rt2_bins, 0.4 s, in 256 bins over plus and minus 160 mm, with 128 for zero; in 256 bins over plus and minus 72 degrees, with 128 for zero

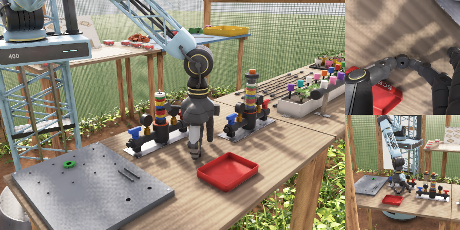R 736 410 9, -1 -1 -100, -76 65 0, 22, tips 0 -24 176, 30 95 176, 0 21 177, -30 94 176. Camera 1447 -19 459, -83 41 -37, 45 89 -2

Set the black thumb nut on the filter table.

0 128 128 124 128 128 128 244 128 127 128 128 128 128 128 129 128 128 128 128
